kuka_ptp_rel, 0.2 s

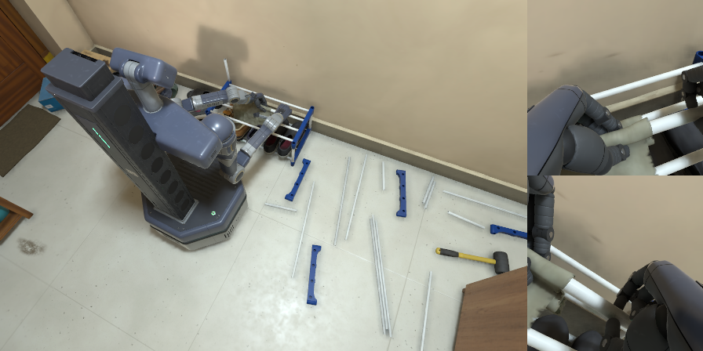R joints -14 10 24 83 16 -34 -20, 593 -222 250, 40 5 -92, 92 0 40, 2, tips 18 34 106, 18 58 107, 6 45 63, -10 43 56, -22 42 51. L joints -1 41 -55 59 18 -42 64, 587 -113 253, 1 -50 -87, -100 -2 0, 0, tips 16 -37 125, 21 -56 127, 4 -48 124, -12 -47 122, -29 -49 110. Torso joints 41. Base. Camera -406 -697 1586, 40 26 -88, 46 -89 -5

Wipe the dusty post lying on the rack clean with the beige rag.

R: PTP_REL {A1 3.43, A2 0.73, A3 0.49, A4 -0.56, A5 4.92, A6 -1.59, A7 -6.24}
R: GRIP(0.0)
